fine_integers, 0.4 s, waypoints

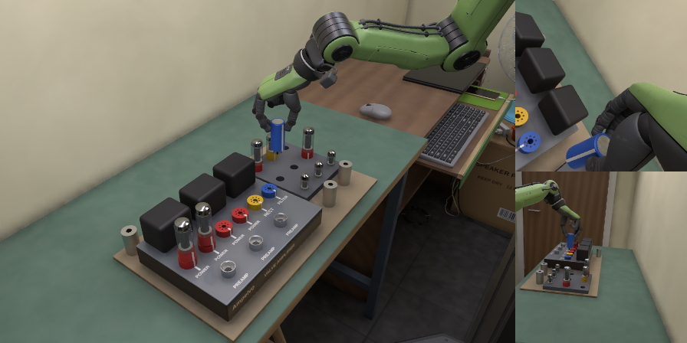R 428 -337 205, -7 -14 -99, 91 -41 -1, 24, tips 15 27 124, 24 66 125, 6 66 125, -10 42 56. Base. Camera 635 435 653, -17 -80 -58, -98 21 -1
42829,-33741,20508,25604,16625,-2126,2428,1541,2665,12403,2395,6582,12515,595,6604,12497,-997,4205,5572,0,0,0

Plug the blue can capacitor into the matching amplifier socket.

45867,-28467,20832,23308,19291,-1969,977,1629,3705,12205,2244,6031,12329,614,6067,12336,-995,4209,5564,5,0,2
